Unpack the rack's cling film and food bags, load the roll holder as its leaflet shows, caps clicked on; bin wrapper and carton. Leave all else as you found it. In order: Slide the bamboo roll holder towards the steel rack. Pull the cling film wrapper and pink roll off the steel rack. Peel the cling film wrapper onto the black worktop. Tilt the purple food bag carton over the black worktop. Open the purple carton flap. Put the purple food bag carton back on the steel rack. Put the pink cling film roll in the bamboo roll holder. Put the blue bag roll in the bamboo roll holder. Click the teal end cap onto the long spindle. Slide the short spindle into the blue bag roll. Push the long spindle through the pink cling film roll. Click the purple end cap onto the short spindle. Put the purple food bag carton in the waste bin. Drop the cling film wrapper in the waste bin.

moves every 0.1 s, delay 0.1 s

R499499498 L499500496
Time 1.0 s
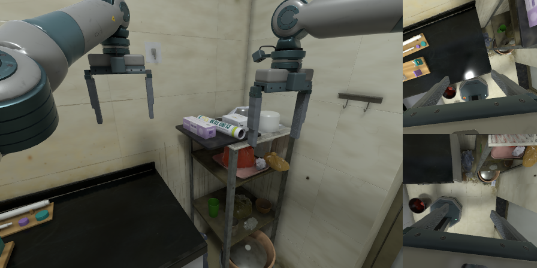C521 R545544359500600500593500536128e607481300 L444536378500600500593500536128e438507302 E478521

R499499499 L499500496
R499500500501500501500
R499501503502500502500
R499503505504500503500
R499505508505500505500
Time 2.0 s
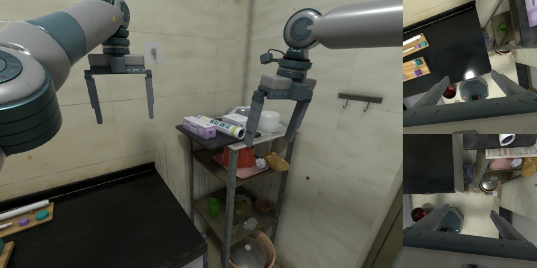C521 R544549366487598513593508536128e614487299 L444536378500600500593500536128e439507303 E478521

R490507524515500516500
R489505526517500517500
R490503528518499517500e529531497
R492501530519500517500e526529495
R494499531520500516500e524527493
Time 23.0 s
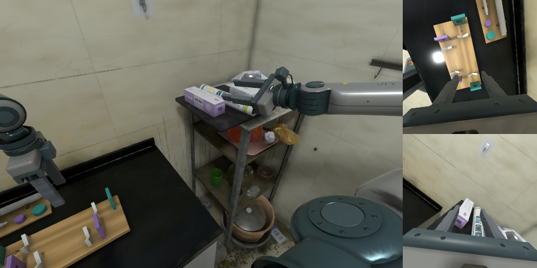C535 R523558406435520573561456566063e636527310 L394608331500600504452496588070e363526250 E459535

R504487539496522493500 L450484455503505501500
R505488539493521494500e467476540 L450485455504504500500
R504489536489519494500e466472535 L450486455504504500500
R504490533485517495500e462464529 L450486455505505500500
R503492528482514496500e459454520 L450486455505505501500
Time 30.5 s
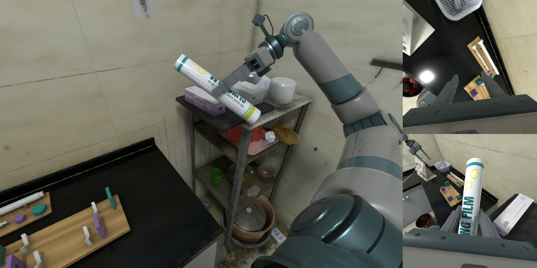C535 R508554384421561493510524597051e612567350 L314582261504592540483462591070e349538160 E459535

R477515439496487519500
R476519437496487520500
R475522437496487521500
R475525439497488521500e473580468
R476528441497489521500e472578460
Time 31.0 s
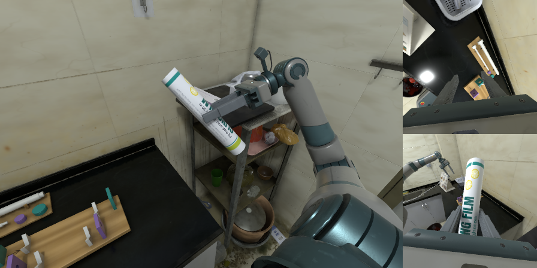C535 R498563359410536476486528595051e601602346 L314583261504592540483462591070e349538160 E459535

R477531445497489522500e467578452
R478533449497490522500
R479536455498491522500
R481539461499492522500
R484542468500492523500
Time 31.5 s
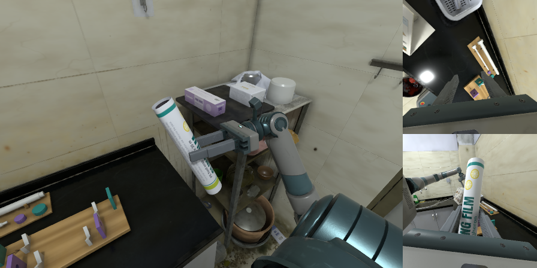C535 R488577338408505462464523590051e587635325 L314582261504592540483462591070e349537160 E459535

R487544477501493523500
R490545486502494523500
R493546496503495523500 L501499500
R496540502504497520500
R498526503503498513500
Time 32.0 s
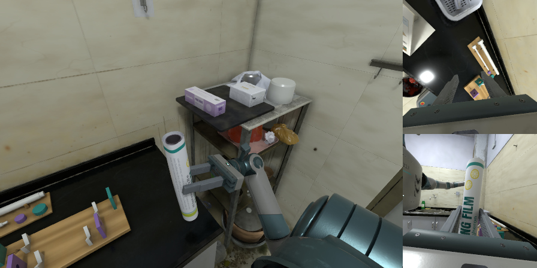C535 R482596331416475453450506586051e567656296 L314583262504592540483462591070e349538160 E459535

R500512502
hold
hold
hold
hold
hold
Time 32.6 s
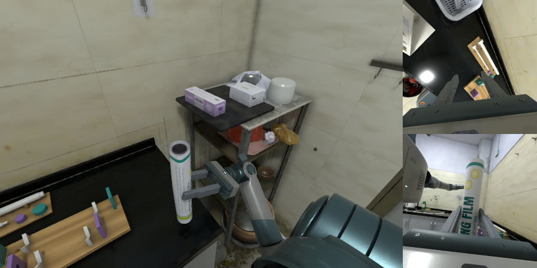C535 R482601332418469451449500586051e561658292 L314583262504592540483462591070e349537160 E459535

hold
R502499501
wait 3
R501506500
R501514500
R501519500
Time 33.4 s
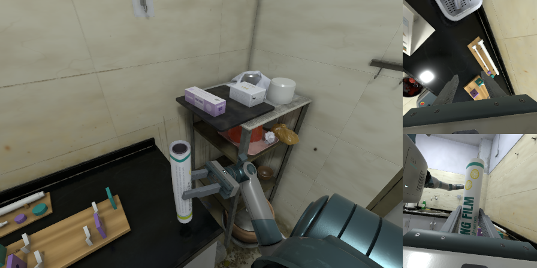C535 R482602332418469451449500586051e561658292 L314583262504592540483462591070e349538160 E459535

R501521499
R501521499
R501520499
R501514500
R501507500500500500510
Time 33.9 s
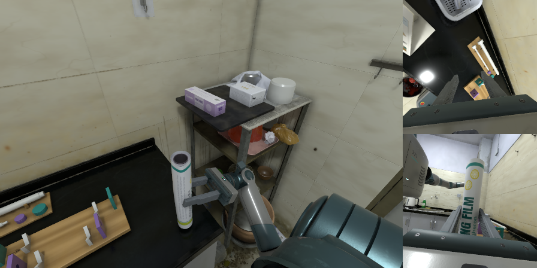C535 R482610332418469451449500586051e560659288 L314583262504592540483462591070e349537160 E459535

hold
hold
hold
hold
hold
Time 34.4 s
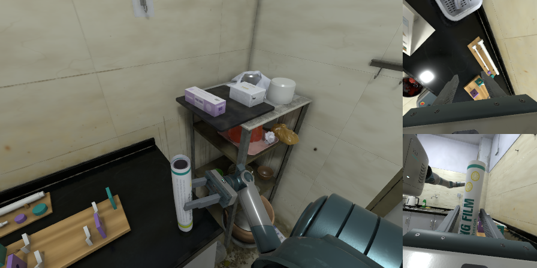C535 R482612332418469451449500586061e560659287 L314583262504592540483462591070e349538160 E459535

hold
hold
R502499500500500500497
R502499500500500500496
hold
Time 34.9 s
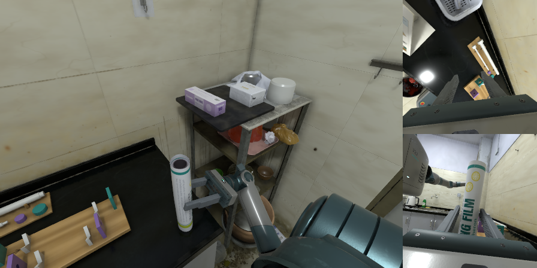C535 R482612332418469451449500586061e561659288 L313583262504592540483462591070e349538160 E459535

R501500500
hold
R501500500500500500497
hold
R501499500500500500497
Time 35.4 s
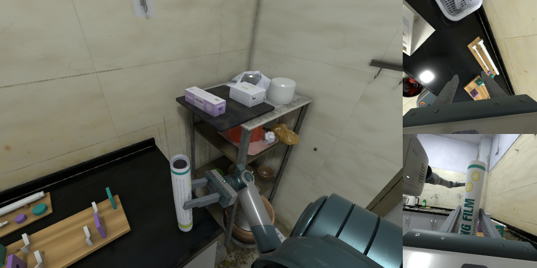C535 R482612332418469451449500586054e561659288 L314583262504592540483462591070e349538160 E459535

hold
hold
R502495500
R502488500
R502481500
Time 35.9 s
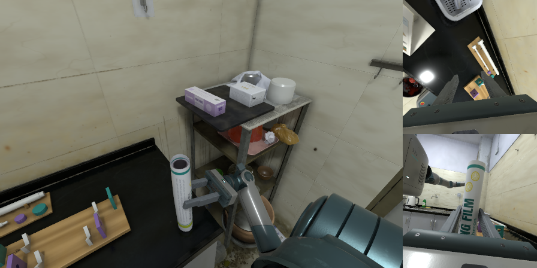C535 R482612332418469451449500586051e561659288 L314583262504592540483462591070e349537160 E459535

R501475499
R501470499e496498511
R501464500
R502460500
R502458500
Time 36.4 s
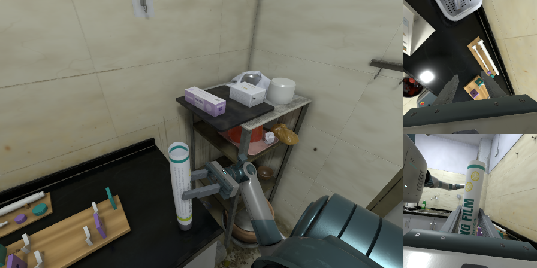C535 R482600332418470451449500586051e560658292 L313583262504592540483462591070e349538160 E459535

R502458500
R502458500
R502460499
R502463499
R502467499
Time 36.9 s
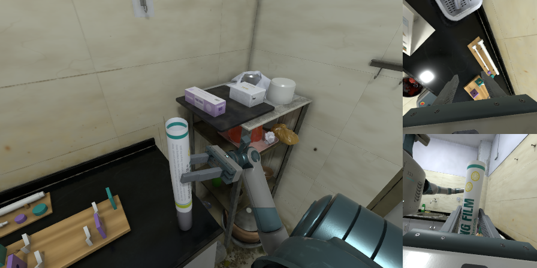C535 R482583332418470451449500586051e561656302 L314583262504592540483462591070e349538160 E459535

R502470500
R501473500
R501474500500500501497
R501475500500500501496
R502474500
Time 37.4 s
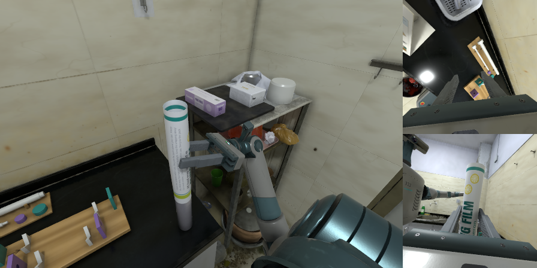C535 R482570332418470451449500586047e561652310 L314583262504592540483462591070e349538160 E459535

R502473500500500500497
R502469500
R502465499500500500497
R502460499
R502457500500500501497
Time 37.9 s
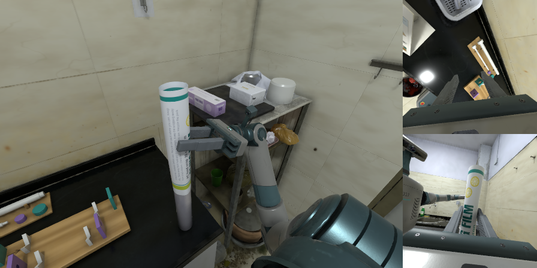C535 R482558332418470451449500586041e561648321 L314583262504592540483462591070e349538160 E459535

R502456500
R502455500500500501497
R502455500
R502455499499501501497
R502455499
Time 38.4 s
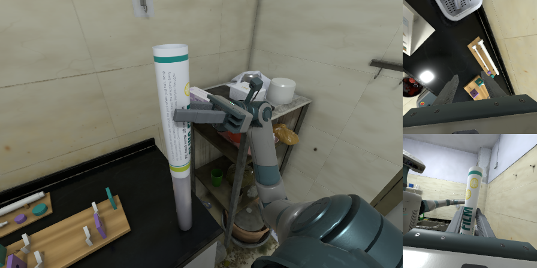C535 R482539332418470451449500586032e561637337 L314583261504592540483462591070e349538160 E459535

R502463499499500500497
R502477499500500500500
R501490500500500500497
hold
R501499500500500501497
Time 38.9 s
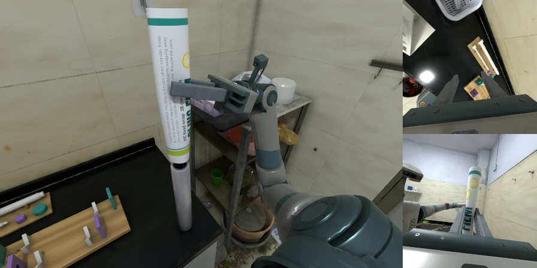C535 R482528332418470451449500586026e562627347 L314583261504592540483462591070e349538160 E459535

hold
R502499499500500501497
hold
R502499499500500500497
hold
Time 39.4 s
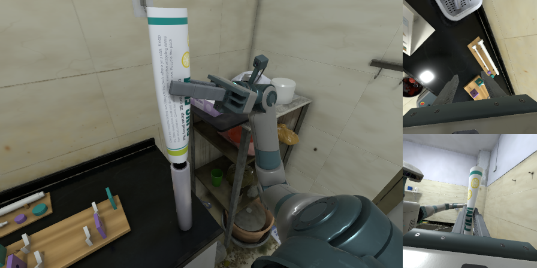C535 R482528332418469452449500586017e561628347 L314583261504592540483462591070e349538160 E459535

R501500500500500500497
R501498500
R501487500500499498497
R500476501501498496500
R499471502503496492497
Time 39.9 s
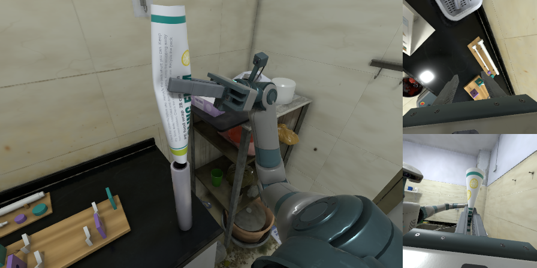C535 R482525332418470451449500586011e561626348 L314583261504592540483462591070e349538160 E459535

R498473504504494487500
R497477505505492483500
R497480506506491481497
R497482507506490480500
R497484506507490480500
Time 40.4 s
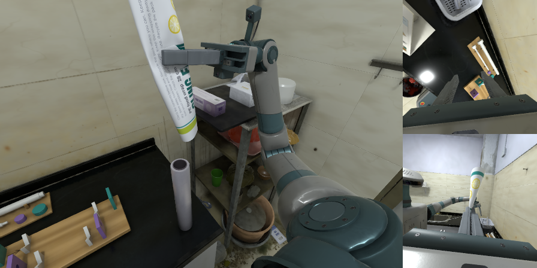C535 R480515334420492441440507580002e564603364 L314583261504592540483462591070e349538160 E459535

R496485505507490480500
R496487504507490480500
R495488504508490480500
R494490504508490480500
R493492502508489481500
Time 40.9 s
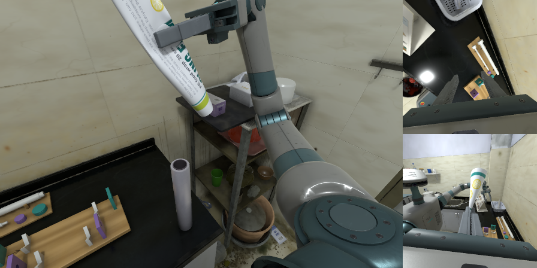C535 R478510337432521429432518571002e557576375 L314583261504592539483462591070e349538160 E459535

R492494501508489481500
R492496501509488481500
R491498500509488481500
R490500499510488482500
R489503498510488482500e462462496
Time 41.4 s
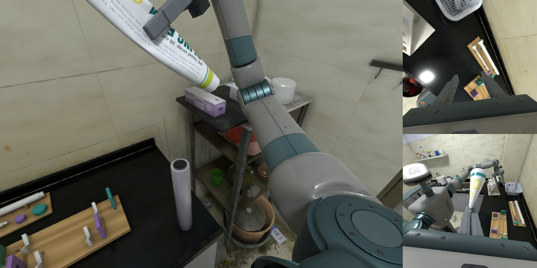C535 R474508338456546423427531561002e541555378 L314583261504592540483462591070e349538160 E459535

R488505497509488483500e473462495
R488507496509488484500e487457494
R488509495509489486500e500452493
R488512495508490488500e508448491
R487514495508490488500e507446488
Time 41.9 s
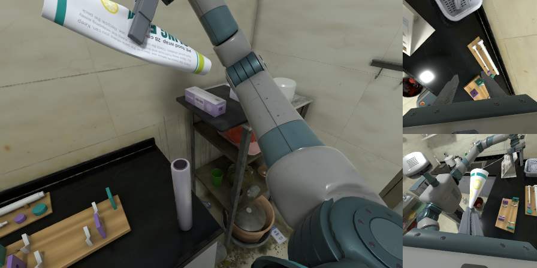C535 R469511336483564425425541552002e531537377 L314583261504592540483462591070e349537160 E459535

R484518493508489488500e500444484
R481523492509489487500e491442480
R478531489511488487500e480448478
R475537486512488487500e467459478
R472544483512487489500e458475481
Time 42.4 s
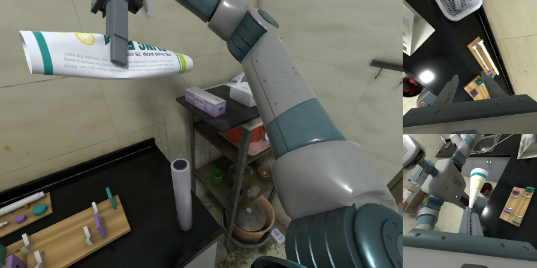C535 R460521333509574433425550544002e530513370 L314583261504592540483462591070e349538160 E459535

R470549481511488490500e452491485
R470553479511489493500e452503489
R471556478510491495500e454510492
R472557477510492497500e459514493
R472558476509494499500e461515493
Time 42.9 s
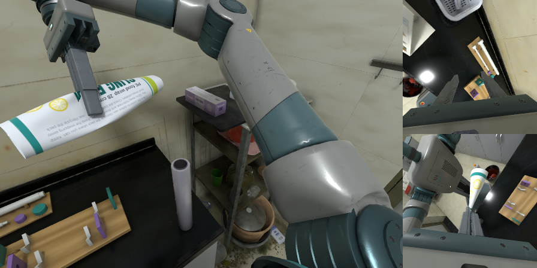C535 R447542324530580448425553540002e512509364 L314583261504592540483462591070e349538160 E459535

R473559475508496500500e465518494
R474559475508497502500e469518494
R476559474508499503500e472519495
R477560474507500505500e475519496
R478560474507501506500e477524498
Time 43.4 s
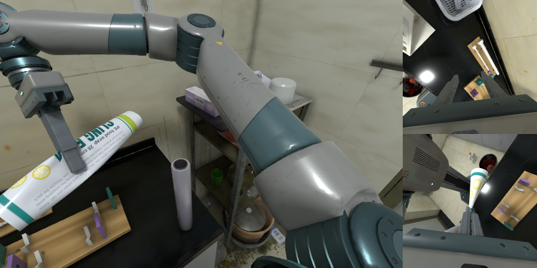C535 R435568314532586461423548542002e497515361 L314583261504592540483462591070e349537160 E459535

R479562474506502507500
R480562474506504509500
R481562473506505510500
R483562473506507511500e488523500
R484562472506508512500e490521500
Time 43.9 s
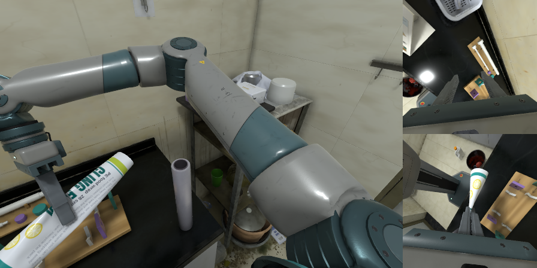C535 R426595302521593468420535549002e489526361 L314583261504592540483462591070e350538160 E459535

R486562473505510514500e491521500
R488562474505511515500e493520501
R491561475505513516500
R493559475504514517500
R496555477503514516500
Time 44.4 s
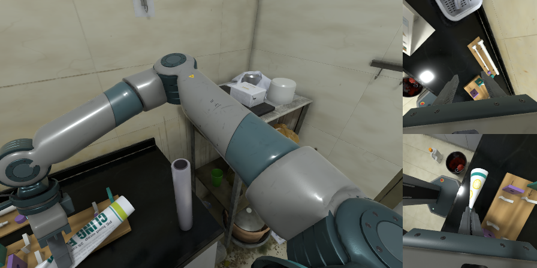C535 R420623291498597475424514564002e485534361 L314583261504592540483462591070e349537160 E459535

R497549480502512515500
R499542486501509511500
R500536491501505507500e493523499
R501532496
R501530498
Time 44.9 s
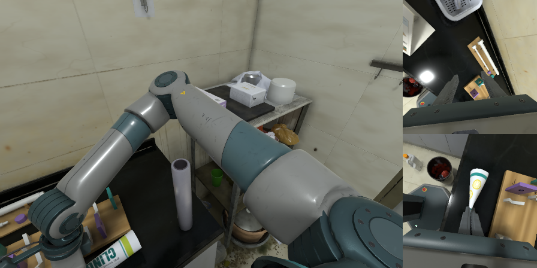C535 R418642285478596480433501574002e482544360 L314583261504592540483462591070e349538160 E459535

R501521500
R501512500500500501540
R501506501500501500540
R501502501500501500540
R501499500500500500540
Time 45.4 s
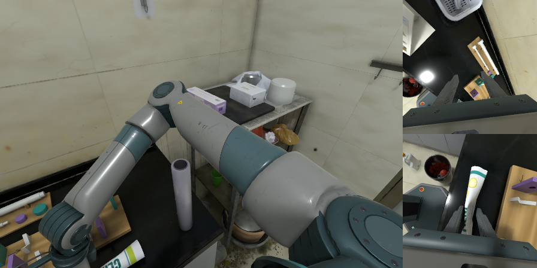C535 R418650284478595480433500574050e480551360 L314583261504592540483462591070e349538160 E459535

R502498500500500500540
R501498500500500500519
R501499500
hold
hold
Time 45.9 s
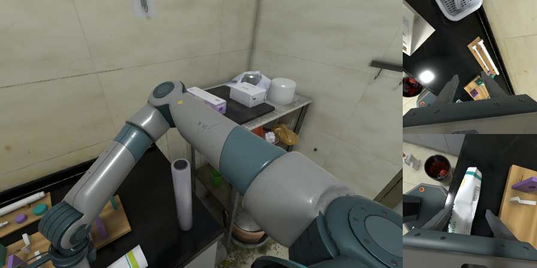C535 R418650285478595480433500574098e480551360 L314583261504592540483462591070e349538160 E459535

hold
hold
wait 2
R501481500
R502464500
R502451502500502500500e507462500
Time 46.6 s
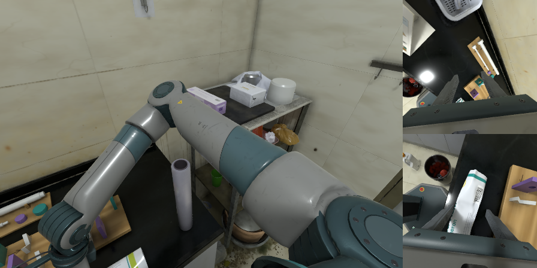C535 R418649284478595480433500574098e480550360 L314583261504592540483462591070e349538160 E459535

R504451505500504498500
R507456515500510495500
R511461525501515492500
R517464538501518491500
R522464546501518491497
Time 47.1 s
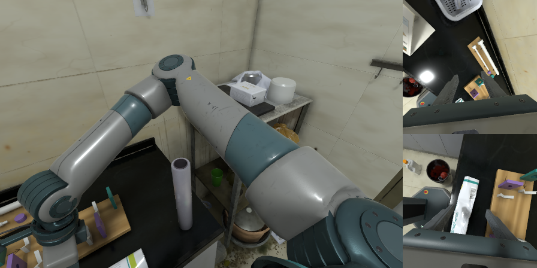C535 R420629289480596482441503581098e486534361 L314582262504592540483461591070e349537160 E459535

R526464552501517492496e543475516
R528464555501515493500e547477516
R529466556501514494497e549480515
R529467556501513494500e549483513
R529468555500513494497e548487511
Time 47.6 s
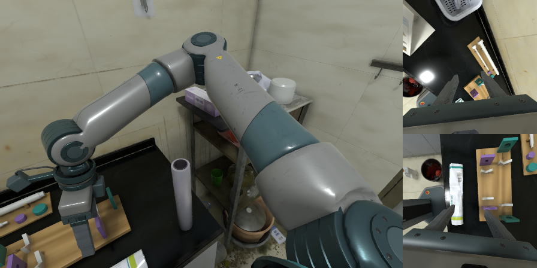C535 R430614311487598487463507593091e504523367 L314583261504592540483462591070e349538160 E459535

R529469555500512495500e546488508
R529469556501512495497e544489506
R530469556501511495500e543490505
R531470556501511495497e541492503
R531470556501511496500e539493502
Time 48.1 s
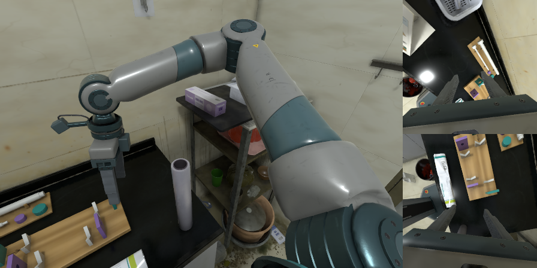C535 R442601334493599489481509598085e525518371 L314583261504592540483461591070e349538160 E459535

R531471556501512496497e535495501
R530471557501512496500e532495500
R531472557501512496497e528496499
R531472557501512496500e525496498
R532472556501511496500e521497498
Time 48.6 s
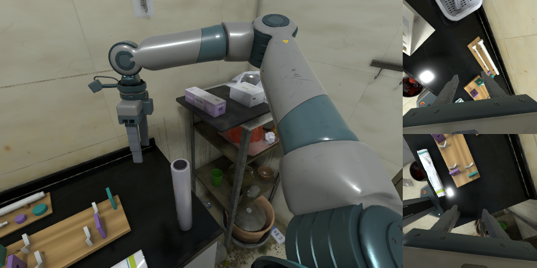C535 R454589359496600491499509600076e542515371 L314583261504592540483461591070e349538160 E459535

R532472557502511496500e517496497
R532473557502512496500e513495497
R532473557501513496500
R532473557501513496500
R532474557501513495500
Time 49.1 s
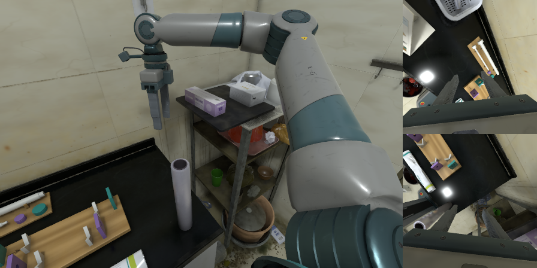C535 R467577383500600492517508598076e551514370 L314583261504592540483462591070e349538160 E459535

R533475557501514495500
R533476557501515495500e491494498
R533476557502516496500
R533476557502517495500
R533478555502518495500
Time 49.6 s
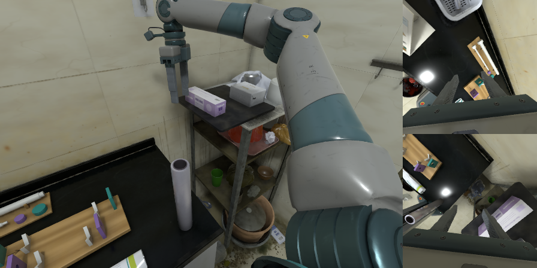C535 R481566407505599491538507592076e550512369 L314583261504592540483462591070e349538160 E459535

R533482553501519495500
R531486548501521494500
R527491540501522494500
R522497529500523494500
R518501520500522495500
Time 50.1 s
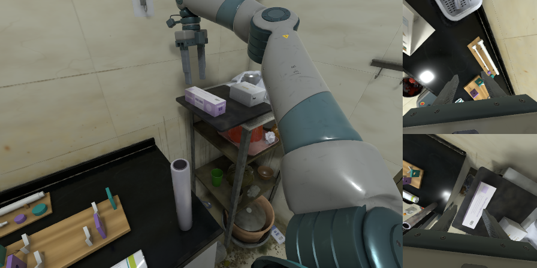C535 R494559429508599488563504578076e538513370 L314583261504592540483462591070e349538159 E459535

R512503511501516496500
hold
hold
R501499499
hold
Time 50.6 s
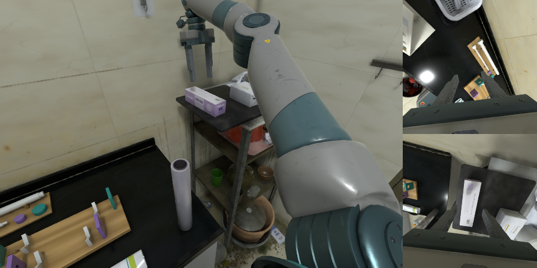C535 R499560434510599486578501563076e531515370 L314583261504592540483462591070e349538159 E459535

hold
R501516497e508503502
R502532495
R503542494
R504542495
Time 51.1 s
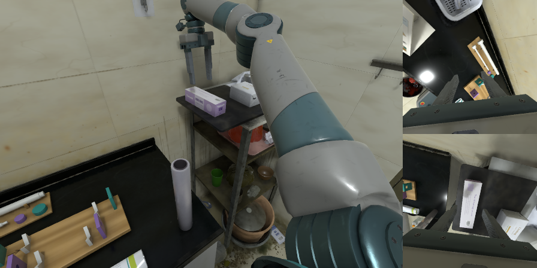C535 R499564434511599487578500563076e535515371 L314583261504592540483462591070e349538160 E459535

R503538496
R503534496
R502532496
R502529496e505511505
R502520497
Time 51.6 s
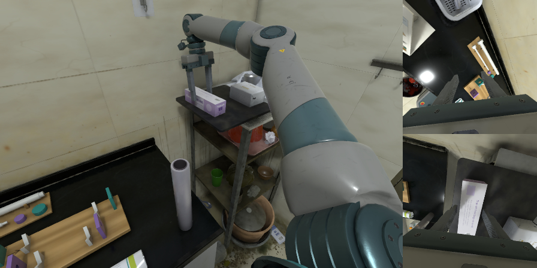C535 R500580432511599487578500563076e544522373 L314583261504592540483462591070e349538160 E459535

hold
R501502499500500500500
R501500499
R501499499500500500497
hold
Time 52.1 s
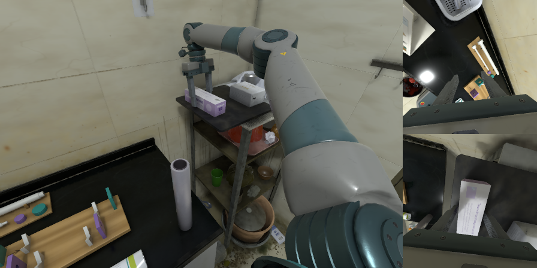C535 R500586432511599487578500563076e545523374 L314583261504592540483462591070e349538160 E459535

R501499499500500500497
R501499499500500500497
R501499499500500500497
R501499499500500500497
R501499499500500500497
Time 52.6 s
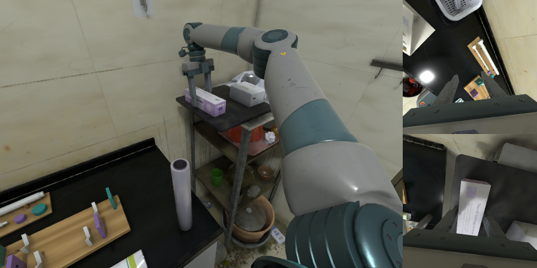C535 R500586432511598487578500563069e545523374 L314583261504592540483462591070e349538160 E459535

R501500499500500500497
R501500499500500500497
R501500499500500500497
R501499499500500500497
R501499499500500500497
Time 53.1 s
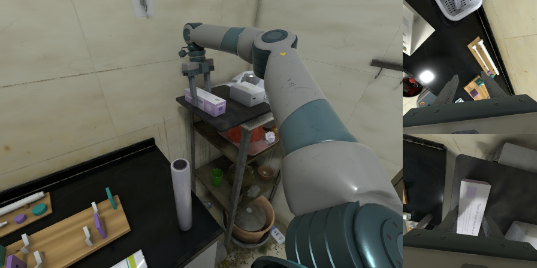C535 R500586432511598486578500563061e545524374 L314583261504592540483462591070e349538160 E459535

R501499499500500500497
R501499499500500500497
hold
R501499499500500500497
hold
R501499499500500500497
hold
hold
R501499499500500500497
hold
R501499498
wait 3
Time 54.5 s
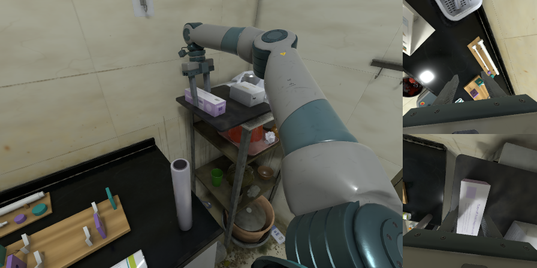C535 R500586432511598486578500563057e545523374 L314583261504592540483462591070e349538159 E459535

R501489499 L516500514505499494510
R501479499 L532502530510497487500
R500471499 L545503541513496482500
R501468498 L549503545514496481500
R501468498 L553502547514496480500e496509509
